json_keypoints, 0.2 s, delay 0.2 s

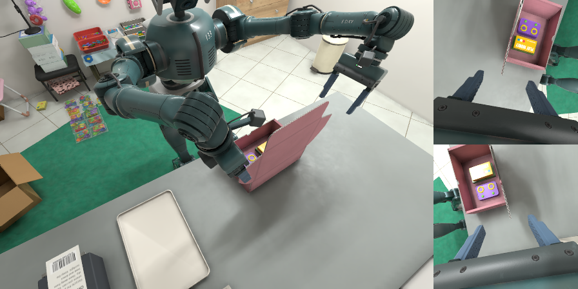R 604 -188 233, 3 37 -93, 100 -7 1, 80. L 609 184 234, 2 -38 -93, -100 -4 0, 80. Base. Camera 807 -372 661, -51 34 -79, 57 82 -2
{"right": {"points": [600.2, -232.4, 344.2, 554.4, -184.8, 232.3, 654.0, -191.4, 233.1]}, "left": {"points": [607.2, 229.5, 344.8, 559.7, 181.9, 233.7, 659.1, 186.3, 233.9]}, "base": [0.0, 0.0, 0.000]}

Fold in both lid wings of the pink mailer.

{"right": {"points": [609.5, -219.6, 311.8, 585.6, -174.5, 200.2, 636.6, -175.6, 200.5]}, "left": {"points": [610.9, 216.5, 312.6, 588.7, 170.6, 201.2, 637.6, 171.8, 201.7]}, "base": [-0.1, 0.0, 0.000]}
